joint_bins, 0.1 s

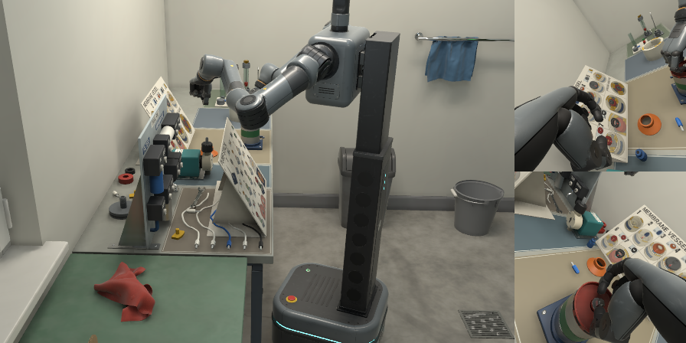R joints 45 83 -80 128 50 -24 21, 466 -176 128, 1 2 -100, 63 78 2, 10, tips 17 28 107, 26 65 109, 6 44 71, -13 40 63. L joints 26 64 -30 129 57 -57 19, 540 137 284, 12 -9 -99, -75 65 -15, 11, tips 17 -27 108, 26 -66 110, 6 -43 75, -13 -40 66. Torso joints 753. Base. Camera -447 2035 949, 34 -85 -41, -93 -37 1

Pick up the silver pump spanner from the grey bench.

144 126 120 123 174 126 78 25 128 128 128 128 128 128 128 128 128 128 128 128 128 128 128 128 128 128 128 31 128 128 128 128 128 128 128 128 128 128 128 128 128 128 128 128
